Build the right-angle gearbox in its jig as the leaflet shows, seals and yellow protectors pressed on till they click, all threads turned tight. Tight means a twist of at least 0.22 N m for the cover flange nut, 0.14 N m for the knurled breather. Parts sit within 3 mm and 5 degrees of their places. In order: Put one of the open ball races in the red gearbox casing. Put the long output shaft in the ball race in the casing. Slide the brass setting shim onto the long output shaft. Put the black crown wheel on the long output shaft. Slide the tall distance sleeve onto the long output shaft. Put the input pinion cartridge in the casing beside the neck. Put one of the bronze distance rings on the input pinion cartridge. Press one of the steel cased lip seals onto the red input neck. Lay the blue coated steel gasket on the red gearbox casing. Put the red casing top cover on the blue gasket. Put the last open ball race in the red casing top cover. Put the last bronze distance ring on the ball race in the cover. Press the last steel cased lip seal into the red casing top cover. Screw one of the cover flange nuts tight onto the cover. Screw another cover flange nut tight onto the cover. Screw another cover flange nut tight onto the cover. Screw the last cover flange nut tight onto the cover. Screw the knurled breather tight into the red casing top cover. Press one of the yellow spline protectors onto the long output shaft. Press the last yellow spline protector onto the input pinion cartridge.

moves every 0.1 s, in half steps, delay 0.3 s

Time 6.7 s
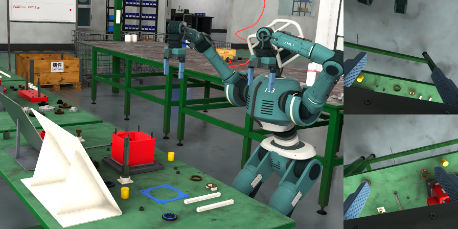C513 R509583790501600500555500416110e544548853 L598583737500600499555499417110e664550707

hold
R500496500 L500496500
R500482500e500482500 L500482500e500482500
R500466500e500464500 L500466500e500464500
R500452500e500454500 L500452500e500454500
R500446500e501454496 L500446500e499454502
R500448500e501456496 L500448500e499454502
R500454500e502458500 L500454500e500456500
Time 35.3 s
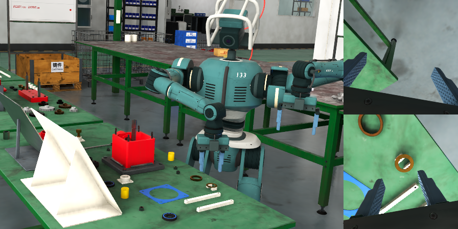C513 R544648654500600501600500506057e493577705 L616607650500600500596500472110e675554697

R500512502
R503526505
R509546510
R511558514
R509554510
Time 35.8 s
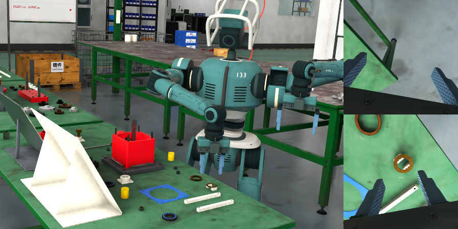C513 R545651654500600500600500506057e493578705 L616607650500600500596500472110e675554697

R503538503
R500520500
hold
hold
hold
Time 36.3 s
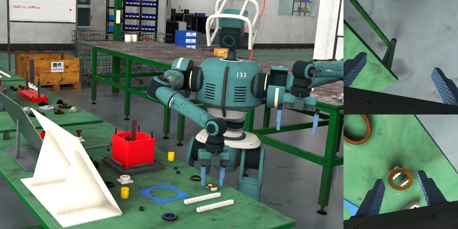C513 R546662656500600500600500506057e494584705 L616607650500600500596500472110e675554697

R500498500500500500460
R500500500500500500460
R500500500500500500460
R500500500500500500460
R500500500500500500490
R500500500500500500490
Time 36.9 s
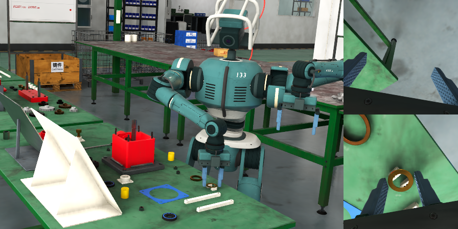C513 R546662656500600500600500506042e494584705 L616607650500600500596500472110e675554697

R500492500500500500490
R498480500
R487462507500508498500
R470444519500518498500e457456516
R448432533500526500500e438444527
R428424545502532500500e421442541
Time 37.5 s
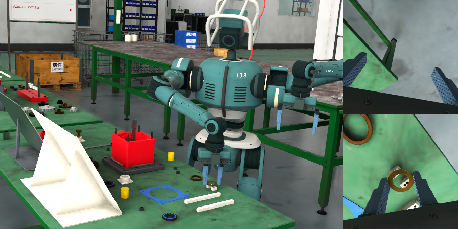C513 R546658657500600500600500504041e492582705 L616607650500600500596500472110e675554697

R416422554502536500500
R409424560502536500500
R407426561502536500500
R405428561502536501500
R406432563502538501500
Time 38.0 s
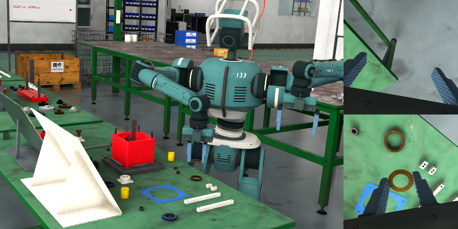C513 R527638668501600499597499476041e471567717 L616607650500600500596500472110e675554697

R406436565502538500500e432472594
R403438568502538500500e437476601
R401442570502536501500e444484605
R402448572502536501500
R400452575502538500500
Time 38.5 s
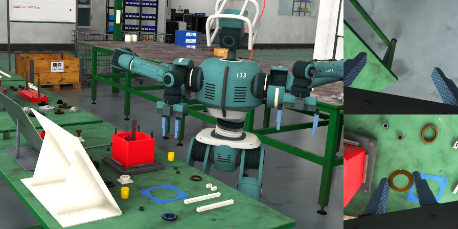C513 R502621685501600499584499445041e451559741 L616607650500600500596500472110e675554697

R404462574502536500500
R412474570502532501500
R429490556502526501500
R455506535500518500500
R475512518500510500500
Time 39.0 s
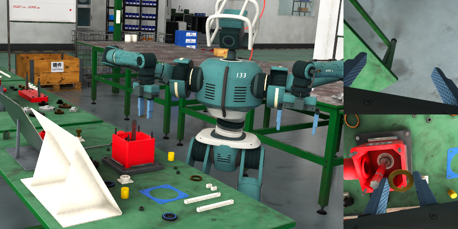C513 R477610703501600499562499422041e440564768 L616607650500600500596500472110e675554697

R489508507502504501500
hold
hold
hold
R502512500
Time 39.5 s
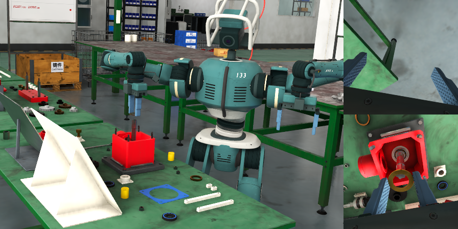C513 R470611708500600500555500417041e438567775 L616607650500600500596500472110e675554697

R502528501
R502552501500500502500e499508502
R502572501e498512500
R502584501
R500584502
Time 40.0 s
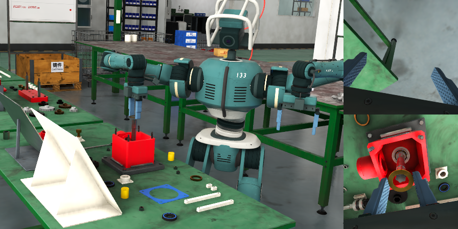C513 R471617708499600500555501417041e438569775 L616607650500600500596500472110e675554697

R498566500500500500500
R500542500
R500520500
hold
R500500500
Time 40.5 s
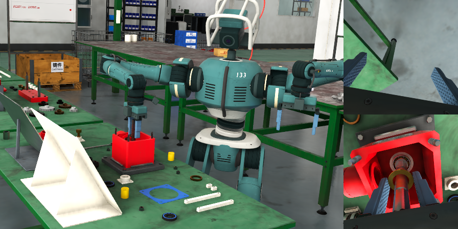C513 R471635708499600501555501417041e437573775 L616607650500600500596500472110e675554697

hold
hold
R500502498
hold
R500502498
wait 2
R500500500500500500510
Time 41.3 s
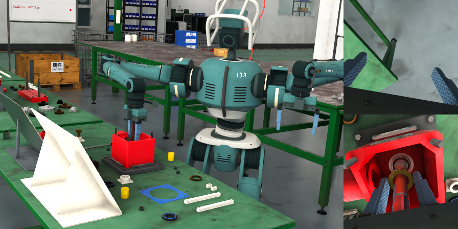C513 R471636708499600501555501417041e437573774 L616607650500600500596500472110e675554697

R500500500500500500507
hold
hold
hold
hold
R500488500500500500504
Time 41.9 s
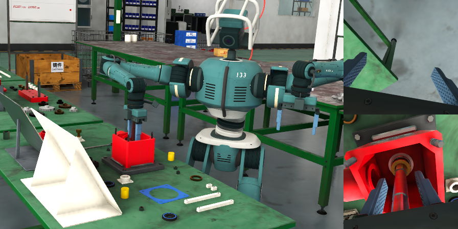C513 R471636708499600501555501417048e437573774 L616607650500600500596500472110e675554697

R500474500
R500448500
R500428500
R500412500e506472499
R499408496e505468497
